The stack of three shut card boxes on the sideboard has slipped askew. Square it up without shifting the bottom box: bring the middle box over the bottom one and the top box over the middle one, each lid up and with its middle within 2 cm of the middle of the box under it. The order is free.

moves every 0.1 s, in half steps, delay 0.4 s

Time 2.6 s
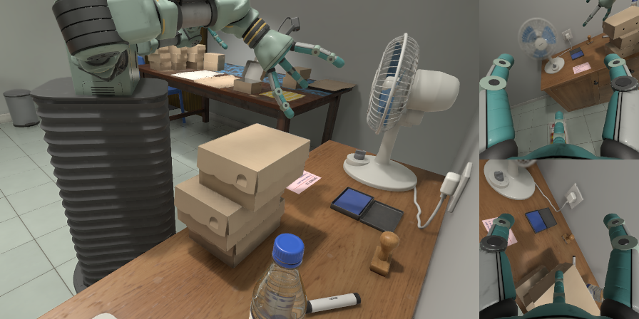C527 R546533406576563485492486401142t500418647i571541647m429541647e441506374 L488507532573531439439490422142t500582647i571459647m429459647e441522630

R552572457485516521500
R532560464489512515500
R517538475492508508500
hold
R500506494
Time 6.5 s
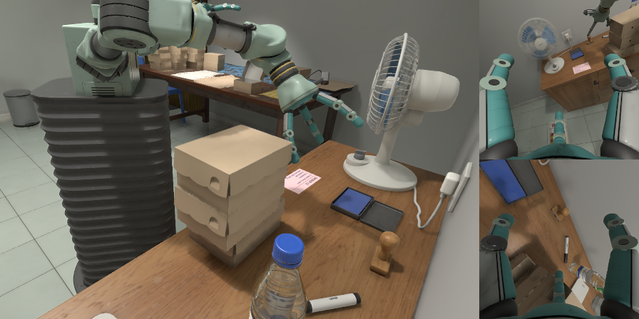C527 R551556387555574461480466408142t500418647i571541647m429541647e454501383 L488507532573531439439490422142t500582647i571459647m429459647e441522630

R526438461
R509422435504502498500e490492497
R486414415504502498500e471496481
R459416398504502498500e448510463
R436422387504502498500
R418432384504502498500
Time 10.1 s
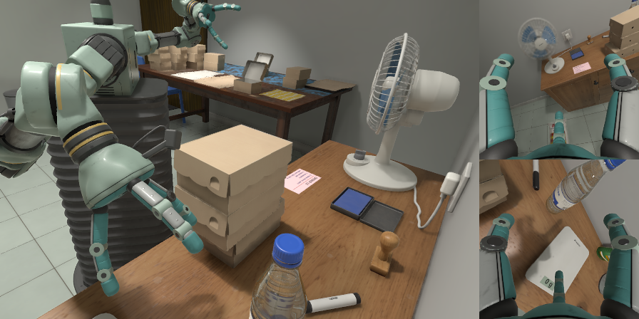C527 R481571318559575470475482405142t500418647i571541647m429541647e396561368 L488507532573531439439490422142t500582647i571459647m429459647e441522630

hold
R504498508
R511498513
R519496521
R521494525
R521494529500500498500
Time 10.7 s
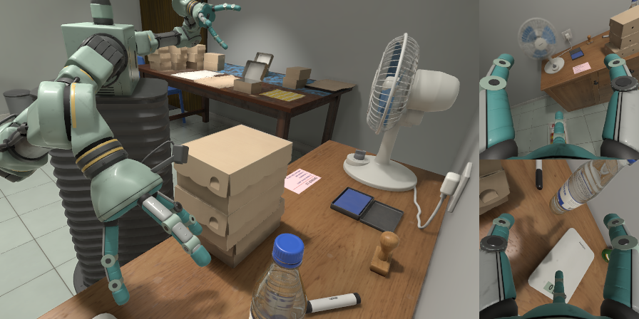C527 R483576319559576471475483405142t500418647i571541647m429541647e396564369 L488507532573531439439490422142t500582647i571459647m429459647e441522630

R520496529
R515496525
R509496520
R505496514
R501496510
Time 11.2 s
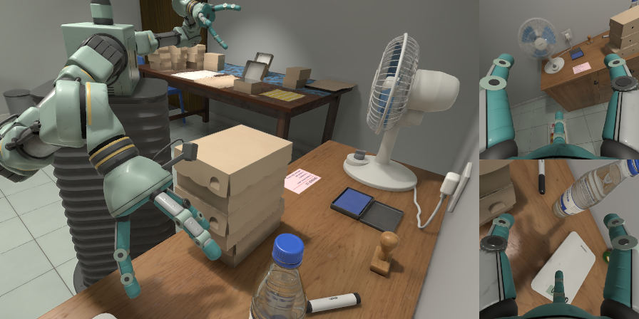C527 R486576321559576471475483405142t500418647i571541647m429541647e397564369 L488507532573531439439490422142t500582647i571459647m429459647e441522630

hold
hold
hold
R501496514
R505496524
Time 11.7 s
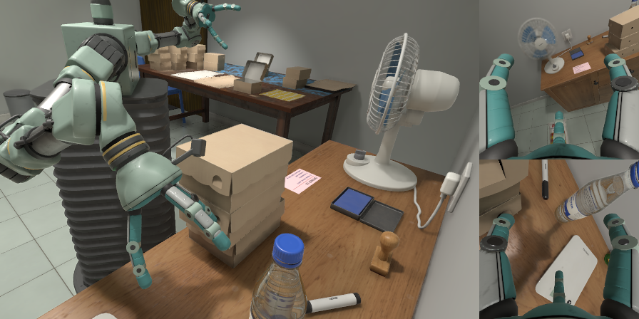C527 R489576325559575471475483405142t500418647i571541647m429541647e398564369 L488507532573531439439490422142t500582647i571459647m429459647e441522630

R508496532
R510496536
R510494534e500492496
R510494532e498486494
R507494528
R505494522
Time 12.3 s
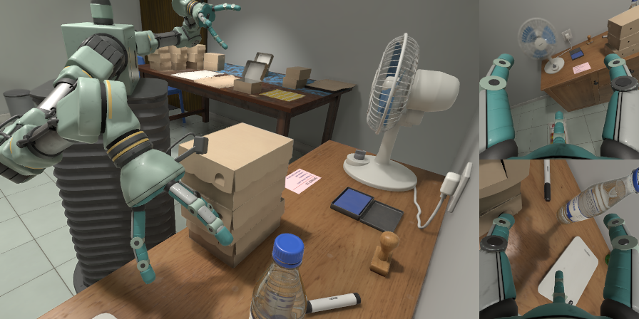C527 R490576328559575471475483405142t500418647i571541647m429541647e397564369 L488507532573531439439490422142t500582647i571459647m429459647e441522630

R503496516
R500496508
hold
hold
R486490493
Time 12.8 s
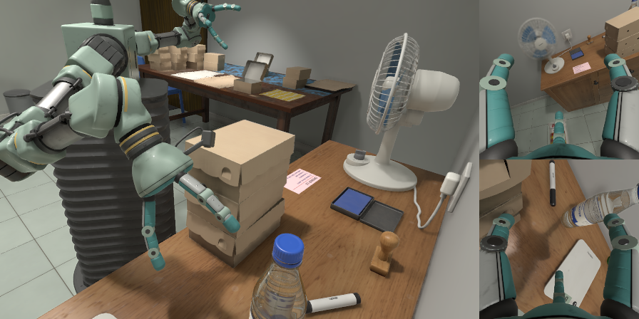C527 R492576333559575471475483405142t500418647i571541647m429541647e397563369 L488507532573531439439490422142t500582647i571459647m429459647e441522630

R471480485
R449458483
R433436485
R424410494
R420394502
R425384512
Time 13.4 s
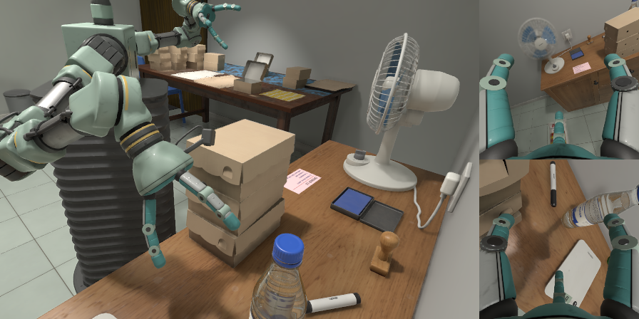C527 R491575333559575471475483405142t500418647i571541647m429541647e396563369 L488507532573531439439490422142t500582647i571459647m429459647e441522630

R431384518
R443398519e486454491
R457418516
R473446511
hold
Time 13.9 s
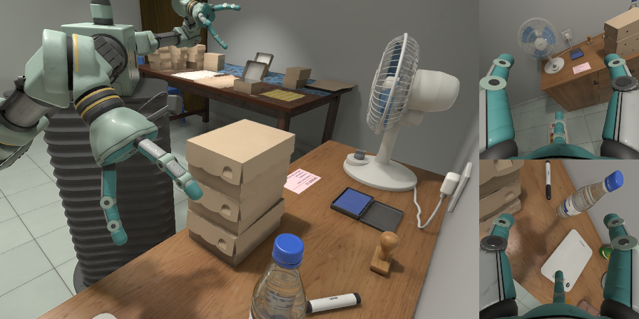C527 R478560332559575471475483405142t500418647i571541647m429541647e389557368 L488507532573531439439490422142t500582647i571459647m429459647e441522630

hold
hold
hold
R496496502
hold
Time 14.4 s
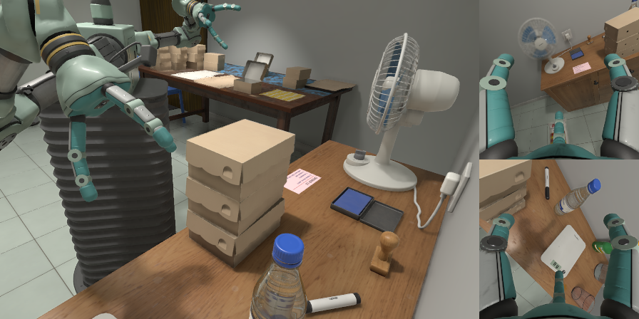C527 R470545334559575471475483405142t500418647i571541647m429541647e387549366 L488507532573531439439490422142t500582647i571459647m429459647e441522630

hold
hold
hold
hold
hold
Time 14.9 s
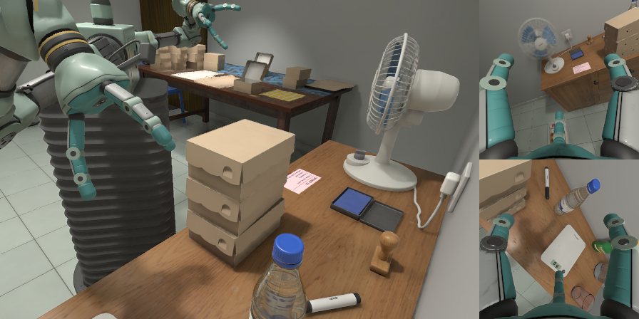C527 R470545334559575471475483405142t500418647i571541647m429541647e387549366 L488507532573531439439490422142t500582647i571459647m429459647e441522630

hold
hold
hold
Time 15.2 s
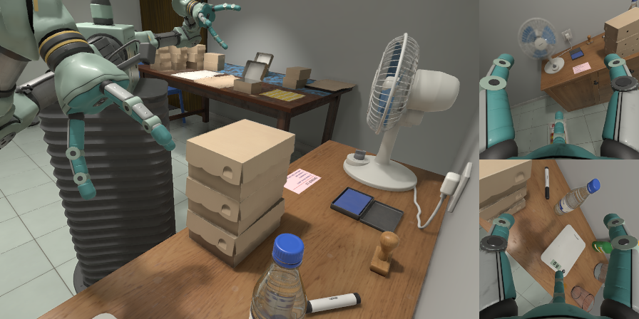C527 R470545334559575471475483405142t500418647i571541647m429541647e387549366 L488507532573531439439490422142t500582647i571459647m429459647e441522630

hold
hold
hold
hold
hold
R498496502500498500500
hold
hold
R496496500500500500500
done
